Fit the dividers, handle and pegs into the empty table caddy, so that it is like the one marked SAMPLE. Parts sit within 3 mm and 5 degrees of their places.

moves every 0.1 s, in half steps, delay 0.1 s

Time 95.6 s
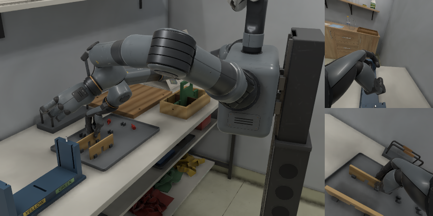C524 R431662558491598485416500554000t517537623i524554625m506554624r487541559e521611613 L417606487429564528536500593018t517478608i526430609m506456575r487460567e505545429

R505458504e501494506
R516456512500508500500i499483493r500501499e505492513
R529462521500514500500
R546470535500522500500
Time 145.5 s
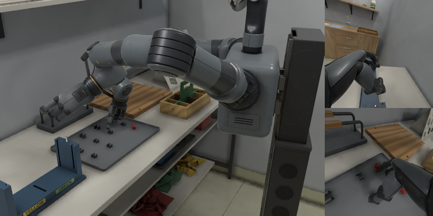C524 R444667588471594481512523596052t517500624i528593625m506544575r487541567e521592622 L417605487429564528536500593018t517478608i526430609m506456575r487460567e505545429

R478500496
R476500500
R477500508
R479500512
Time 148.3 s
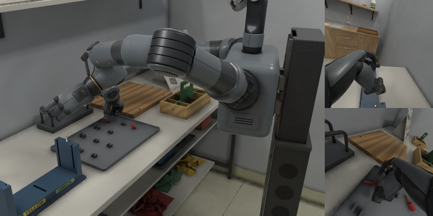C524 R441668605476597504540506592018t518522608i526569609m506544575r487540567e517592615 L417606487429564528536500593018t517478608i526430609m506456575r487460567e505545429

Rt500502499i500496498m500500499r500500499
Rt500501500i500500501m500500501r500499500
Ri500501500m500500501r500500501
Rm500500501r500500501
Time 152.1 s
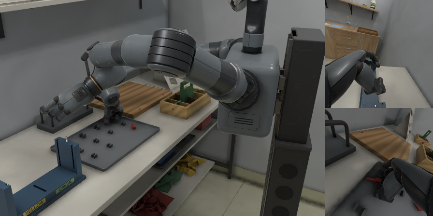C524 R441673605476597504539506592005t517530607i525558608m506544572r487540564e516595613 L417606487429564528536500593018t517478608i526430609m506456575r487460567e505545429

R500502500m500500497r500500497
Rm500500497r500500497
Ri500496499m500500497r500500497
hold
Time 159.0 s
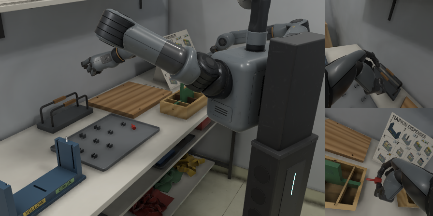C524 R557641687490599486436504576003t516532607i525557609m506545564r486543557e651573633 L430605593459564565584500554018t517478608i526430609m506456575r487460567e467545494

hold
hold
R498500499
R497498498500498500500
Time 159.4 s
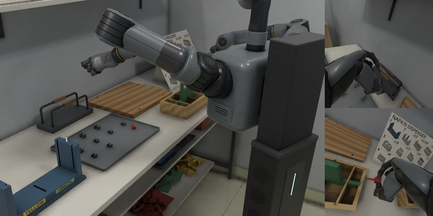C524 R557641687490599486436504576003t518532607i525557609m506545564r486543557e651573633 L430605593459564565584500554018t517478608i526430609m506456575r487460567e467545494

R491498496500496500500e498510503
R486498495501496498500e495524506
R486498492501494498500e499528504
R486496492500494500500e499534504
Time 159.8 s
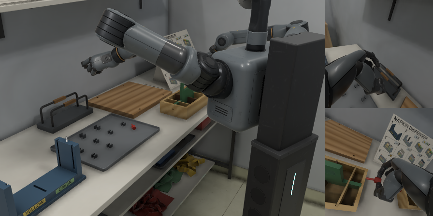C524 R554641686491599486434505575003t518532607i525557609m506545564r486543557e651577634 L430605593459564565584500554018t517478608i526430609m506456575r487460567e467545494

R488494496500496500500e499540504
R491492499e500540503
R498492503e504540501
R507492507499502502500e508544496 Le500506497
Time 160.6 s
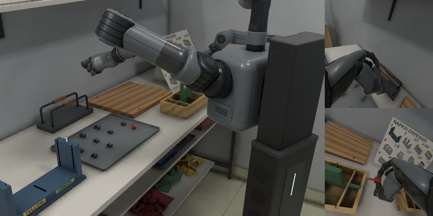C524 R555638687490598486434504575003t518532607i525557609m506545564r486543557e653594633 L430605593459564565584500554018t517478608i526430609m506456575r487460567e467545494

R513498509500504500500e507520493
R509500504
hold
R500498500
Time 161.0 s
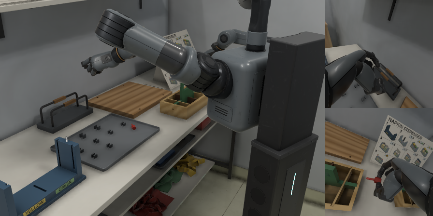C524 R558638688490598485435505576003t518532607i525557609m506545564r486543557e654596632 L430605593459564565584500554018t517478608i526430609m506456575r487460567e467545494

hold
hold
R500518500498502503500
R500538500496504505500
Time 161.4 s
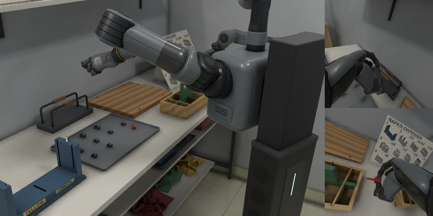C524 R558638688489598485435504576003t518532607i525557609m506545564r486543557e654597632 L430605593459564565584500554018t517478608i526430609m506456575r487460567e467545494

R502560501494508505500
R502572504494510505500
R503576502494510505500
R500572500496506505500
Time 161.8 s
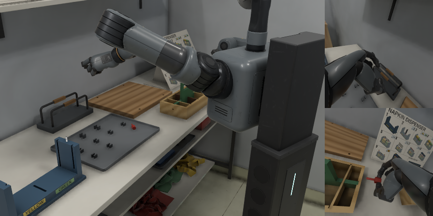C524 R558652689485597482440505580003t518532607i525557609m506545564r486543557e654603630 L430605593459564565584500554018t517478608i526430609m506456575r487460567e467545494

R498560499
R497550498
R497536498500498500500
R497520498
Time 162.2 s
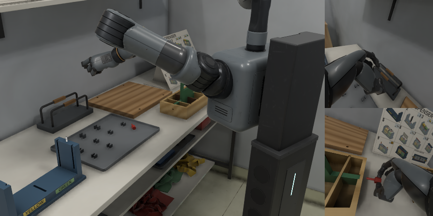C524 R558665689483597481441506580003t518532607i525557609m506545564r486543557e653608630 L430605593459564565584500554018t517478608i526430609m506456575r487460567e467545494

R498508499500498500500
Rt503511495
hold
hold
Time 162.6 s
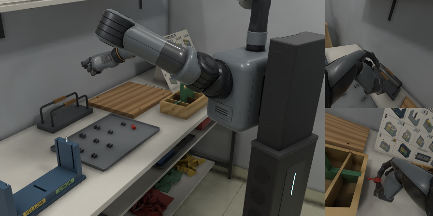C524 R558666689483597481440506580003t518531607i525557609m506545564r486543557e652608630 L430605593459564565584500554018t517478608i526430609m506456575r487460567e467545494

hold
R501502496
R500504493
R499504494
hold
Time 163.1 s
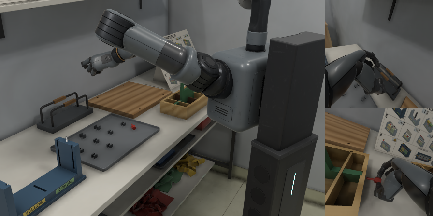C524 R558667688483597481440506580003t518531607i525557609m506545564r486543557e653608630 L430605593459564565584500554018t517478608i526430609m506456575r487460567e467545494

hold
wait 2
R497500498
R495500494
R494500491
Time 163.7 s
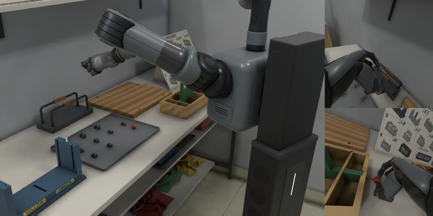C524 R557667687483597481440506580003t518531607i525557609m506545564r486543557e652608630 L430605593459564565584500554018t517478608i526430609m506456575r487460567e467545494

R496498492
R498498496
R498500499
hold
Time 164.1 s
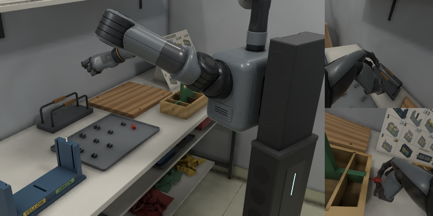C524 R556667686483597481440506580003t518531607i525557609m506545564r486543557e652608630 L430605593459564565584500554018t517478608i526430609m506456575r487460567e467545494

hold
hold
R500500497
R497500493
R496500492
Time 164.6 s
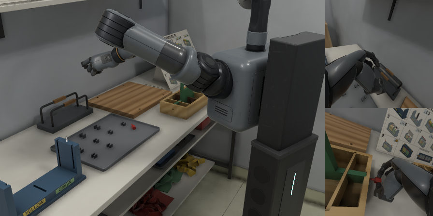C524 R556667685483597481440506580003t518531607i525557609m506545564r486543557e653608630 L430605593459564565584500554018t517478608i526430609m506456575r487460567e467545494

R494498491
R494498491
R496500492
R495500494
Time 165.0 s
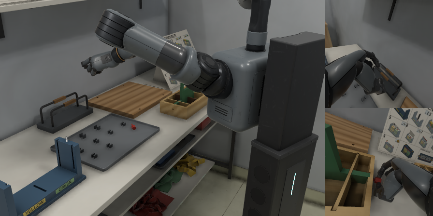C524 R555667684483597481440506580003t518531607i525557609m506545564r486543557e653608630 L430605593459564565584500554018t517478608i526430609m506456575r487460567e467545494

R493498493
R494498491
R494500491
R496500492
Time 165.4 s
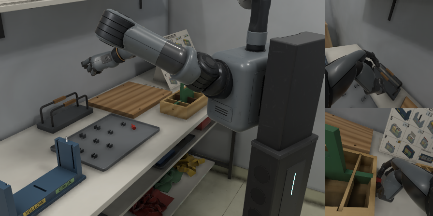C524 R553667682483597481440506580003t518532607i525557609m506545564r486543557e652608630 L430605593459564565584500554018t517478608i526430609m506456575r487460567e467545494

hold
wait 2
Rt502509496i499492496
Rt501503499i500497499
Rt500499500i500501500
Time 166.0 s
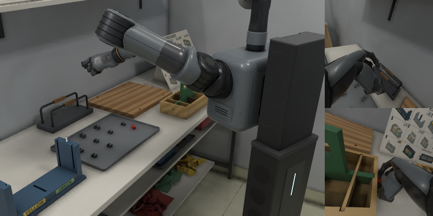C524 R553667682483597480440506580004t517531608i525557609m506545564r486543557e652608630 L430605593459564565584500554018t517478608i526430609m506456575r487460567e467545494

Rt500498500i500501500
Ri500502500
R500500500t501497500i500502500
Rt501494500i501507499m500500502r500499501
Rt501492501i501508499m500499506r500499505
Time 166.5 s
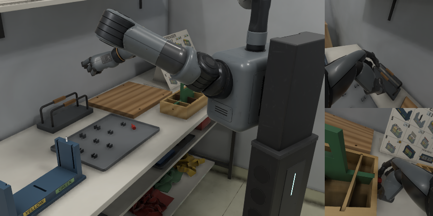C524 R553667682483597480440506580009t517528607i525561609m506545564r486543557e652608630 L430605593459564565584500554018t517478608i526430609m506456575r487460567e467545494

Rt501493501i501506500m500500506r500497507
Ri500502500m500500506r500498507
Rt502497500m500500506r500499505
Rr500500503
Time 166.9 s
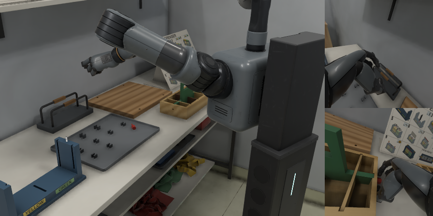C524 R553667682483597480440506580017t516523608i526567609m506544571r487540565e652608630 L430605593459564565584500554018t517478608i526430609m506456575r487460567e467545494

hold
R501500498t502499500r500500501
R502500501m500500501
R510500507t502500500
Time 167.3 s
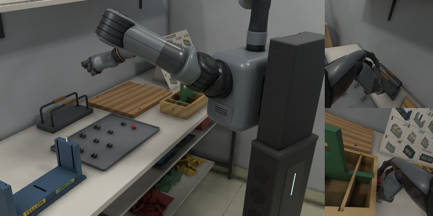C524 R553667682483597480440506580017t517522607i526567609m506544574r487540566e652608630 L430605593459564565584500554018t517478608i526430609m506456575r487460567e467545494

R517500510t502500500
R525500503t501501500
R527500493t499503500
R518500486
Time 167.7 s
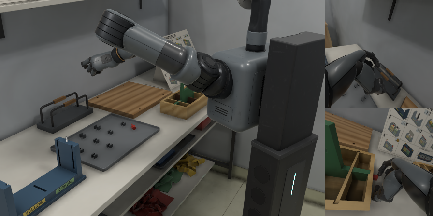C524 R558667682483597481440506580016t519523607i526567609m506544575r487540566e656607628 L430605593459564565584500554018t517478608i526430609m506456575r487460567e467545494

R506500485
R500500490
R497500493t500501500
hold
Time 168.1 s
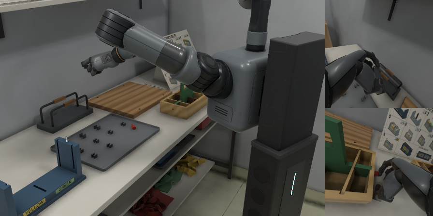C524 R559667681483597481440506580014t518525607i526567609m506544575r487540566e657606628 L430605594459564565584500554018t517478608i526430609m506456575r487460567e467545494

hold
hold
R497498498 L505508496498500499500
R500498500i500498500 L513520495495502496500
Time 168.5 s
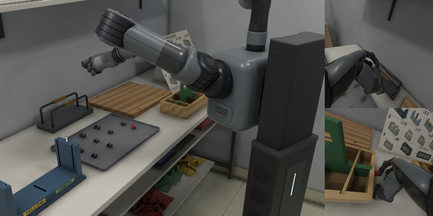C524 R559667681483597481440506580013t518526607i526567609m506544575r487540566e657606628 L430606593459565565584500554018t517478608i526430609m506456575r487460567e467545494

R504490505 L526536494490504493500
R507480510499500502500 L540552492485504489500
R510468510498502503500 L550566492482504487500
R513462507495502506500i500501500 L556574491478506486500e498496538
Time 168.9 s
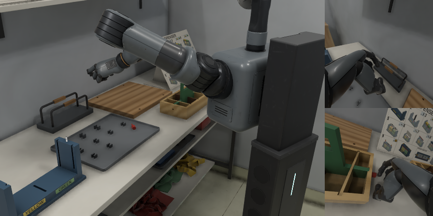C524 R560663682482596480440506580012t518526607i526566609m506544575r487540566e658604627 L438617591466573559586499551018t517478608i526430609m506456575r487460567e466546498

R513458502491504513500 L560580489476506485500e497498545
R515458496488508521500 L558578488479506485500t500499499e496504546
R516460492485508524500 L558580488479506485500t500499500
R517462490483508527500t499497500i500503500 L557578489478506486500
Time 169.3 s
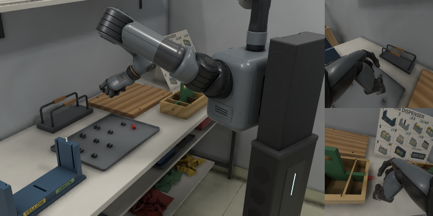C524 R563654681468591474444504582013t518526607i526567609m506544575r487540566e664601624 L452635588477585547588498547018t517477607i526430609m506456575r487460567e465546509

R517464490482510529500 L559580490478506486500i500501500
R517466490485510528500 L559578490478506486500i500500501
R517464490485510528500t500496500i500504500e527524465 L556578491478506486500t500498499i500502499m500500499r500500499
R515464489485510528500i500503500e525536461 L550574492479506488500t500499500i500501500m500500499r500500501
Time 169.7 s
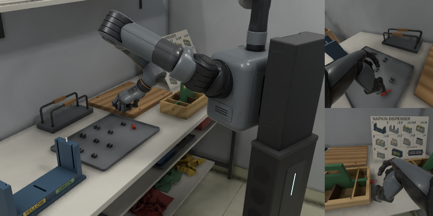C524 R565645679448579467449502586018t517523607i526570609m506544575r487540566e670603617 L465653586487594532590498544017t517477608i526430609m506456575r487460567e465552522

R515466489487510528500t500494500i500505500e520542462 L540564492484506491500m500499500r500500501
R513472492490508525500t500497500i500502500e515540466 L529550494489504492500t500501500m500500501r500500501
R509480494493506517500t500494501i500506500e508532476 L515532496
R507488497495504511500e504520484 L504516498498500499500
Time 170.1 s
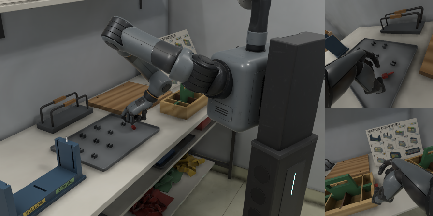C524 R567639677433566465454500589025t517518607i526575609m506544575r487540566e674611610 L472664584493597524591497542016t517476607i526431609m506456575r487460567e465557531

R504494498e500512493
Ri500501500 L500502500m500500499
L500500500
hold
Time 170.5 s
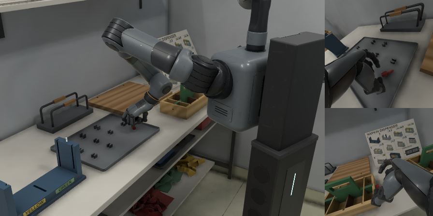C524 R568638676431564465455500589030t517514608i527578609m506544575r487540566e674612609 L472665584493597523591497542017t517477607i526431609m506456575r487460567e465558531

hold
hold
L495506504500496500500
L493514507500494500500
L494522505498494499500
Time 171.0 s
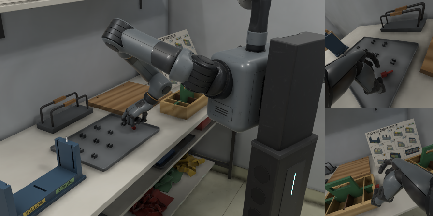C524 R568638676431564465455500589030t517514608i527578609m506544575r487540566e674612609 L471667585492597523590497544017t517477607i526431609m506456575r487460567e465559532

L495526504
L497522500500498500500
R500500500 L498516499
hold
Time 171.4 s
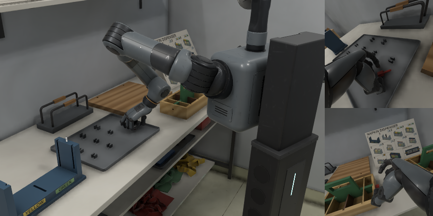C524 R568638676431564465455500589030t517514608i527578609m506544575r487540566e674612609 L470671585492597522589497546017t517477607i526431609m506456575r487460567e465562535

L500502500
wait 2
L500500500
L500502500
hold
L500502500
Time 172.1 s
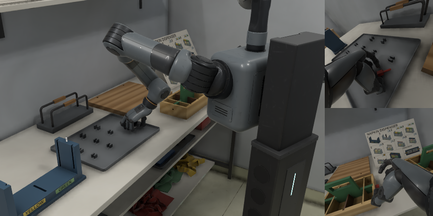C524 R568638677431564465455500589030t517514608i527578609m506544575r487540566e674612609 L470672585492597522589497546017t517477607i526431609m506456575r487460567e465563535

L500502500
L500502500
Lt500495500i499505500
hold
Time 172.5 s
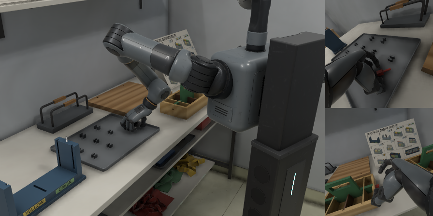C524 R568638677431564465455500589030t517514608i527578609m506544575r487540566e674612609 L470672585492597523589497546016t517476607i526432609m506456575r487460567e465563535

hold
Li499505500
Lt500499500i499505500
Lt500498500
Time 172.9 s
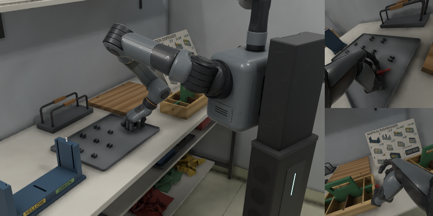C524 R568638677431564465455500589030t517514608i527578609m506544575r487540566e674612609 L470672585492597523589497546008t517472607i525439609m506456575r487460567e465563535

Lt500497500i500505500
Lt500497500i500505500
Lt500501500i500501500r500500499
L500502500t501499499i500502498m500500499r500500498
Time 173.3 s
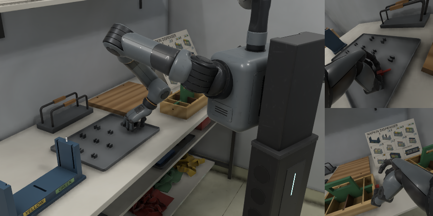C524 R568638676431564465455500589030t517514608i527578609m506544575r487540566e674612609 L470672585492597523589497546005t517470608i525442610m506456575r487460567e465563535

Lt501497498m500500497r500500497
Lt501495498i500504498r500500497
Lt500496499m500500497r500500497
L501502498m500500497r500500497
